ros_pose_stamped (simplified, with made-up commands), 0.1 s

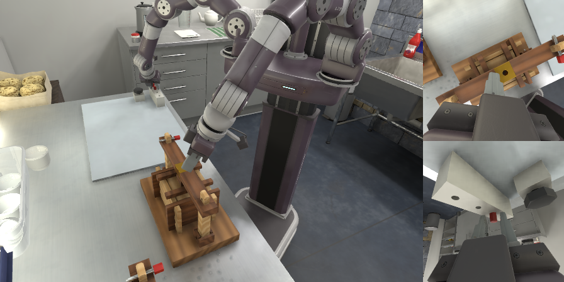R 78 -658 85, -53 -32 -79, 52 -85 0, 28. L 562 -15 213, 18 -37 -91, -89 -45 0, 0. Base. Camera 964 335 673, -67 -46 -58, -59 81 4
right_pose: {position: {x: 0.0785, y: -0.6579, z: 0.0854}, orientation: {x: 0.910, y: 0.258, z: -0.313, w: 0.086}}
right_gripper: {position: 0.0276}
left_pose: {position: {x: 0.5619, y: -0.0146, z: 0.2129}, orientation: {x: 0.832, y: -0.513, z: 0.180, w: 0.113}}
left_gripper: {position: 0.0000}
base: {forward: 0.0000, left: 0.0000, turn_left: 0.000}

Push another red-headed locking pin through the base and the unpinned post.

right_pose: {position: {x: 0.0783, y: -0.6578, z: 0.0815}, orientation: {x: 0.910, y: 0.258, z: -0.313, w: 0.087}}
left_pose: {position: {x: 0.5620, y: -0.0143, z: 0.2128}, orientation: {x: 0.832, y: -0.512, z: 0.180, w: 0.114}}
base: {forward: -0.0001, left: 0.0000, turn_left: 0.000}
